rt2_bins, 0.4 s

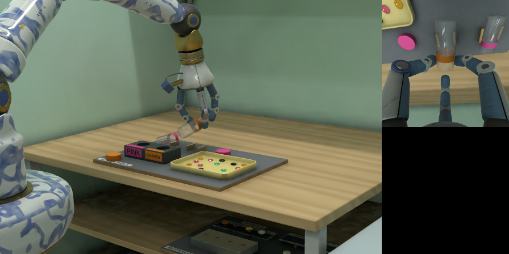R 661 89 83, 19 1 -98, 48 87 10, 36, tips 0 -24 146, 19 13 147, -27 16 147. Base. Camera -382 -1025 406, 65 72 -22, 74 -67 -3

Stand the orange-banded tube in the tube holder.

0 93 122 150 130 56 91 216 128 128 128 128 128 128 128 128 128 128 128 128
